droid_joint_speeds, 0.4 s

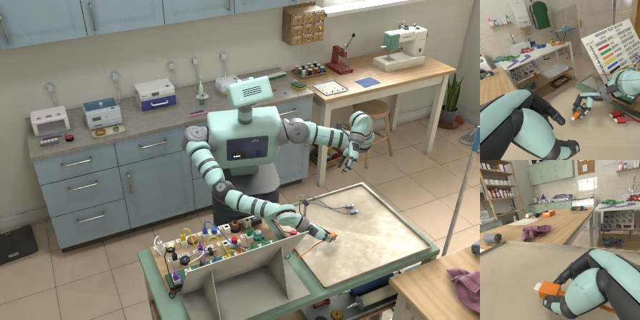R joints 85 2 -52 45 85 -37 54, 601 250 46, -25 76 -61, 95 32 1, 6, tips 13 26 104, 13 53 106, 5 37 55. L joints 27 76 31 118 132 -109 82, 430 333 243, 0 -51 -86, -100 0 0, 16, tips 13 -19 105, 12 -59 105, 5 -36 62. Torso joints 184. Base. Camera 1916 -290 1320, -83 12 -55, 16 99 -2

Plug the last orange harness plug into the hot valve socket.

[0.04, 0.05, -0.01, 0.10, -0.04, -0.05, 0.14, 1.00, 0.004, 0.003, 0.000, 0.001, -0.004, -0.002, 0.000, 0.000, 0.000, 0.00, 0.00, 0.00, 0.00, 0.00, 0.00, 0.00, 0.80, 0.000, 0.000, 0.000, 0.000, 0.000, 0.000, 0.000, 0.000, 0.000, 0.000, 0.000, 0.000, 0.000]
